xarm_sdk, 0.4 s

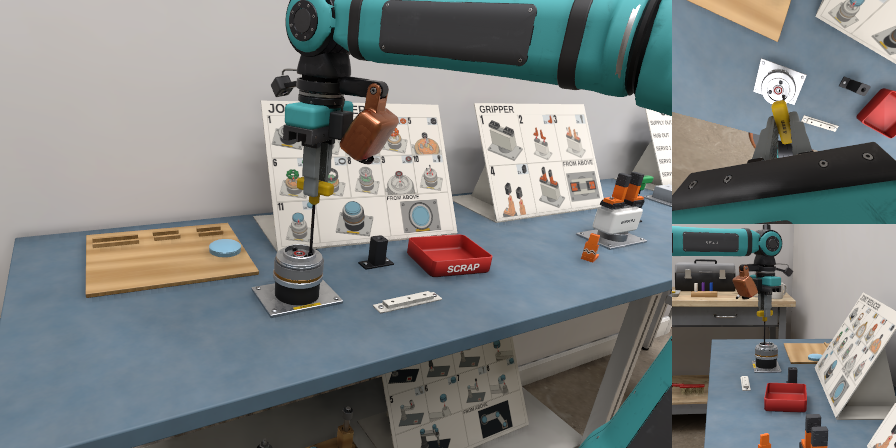R 474 134 1042, 0 -1 -100, 46 -89 1, 17. Camera -116 491 1258, 77 -52 -37, -53 -84 8
arm.set_servo_cartesian([474.5, 134.5, 1041.6, 179.7, 0.4, 27.6])
arm.set_gripper_position(131)

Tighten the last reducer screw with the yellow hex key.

arm.set_servo_cartesian([474.6, 134.2, 1049.6, 179.7, 0.4, 35.4])
arm.set_gripper_position(66)
